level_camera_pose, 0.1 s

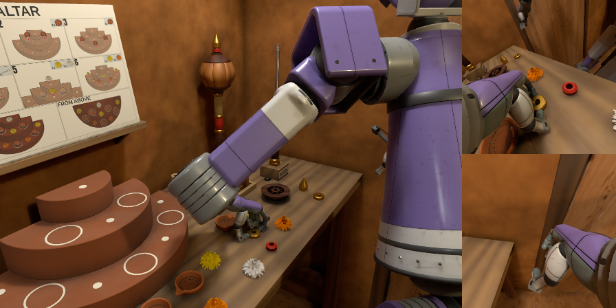R 509 494 1054, -26 91 31, 77 0 64, 30, tips 16 16 107, 16 78 108, 6 43 74, -10 40 66. L 53 567 795, 14 98 -16, -81 2 -59, 19, tips 17 -23 105, 17 -70 107, 6 -44 72, -10 -40 64. Base. Camera 562, -1 37 93, 100 2 0
R627623513474591531577500564030t500500500i500500500m500500500r500500500 L513642449514598484419502441019t500500500i500500500m500500500r500500500 B500500500

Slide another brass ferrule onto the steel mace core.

R627623514474591531577500564030t499501500 L513642449514598484419502441003t500493499i501506498m500500497r500500498
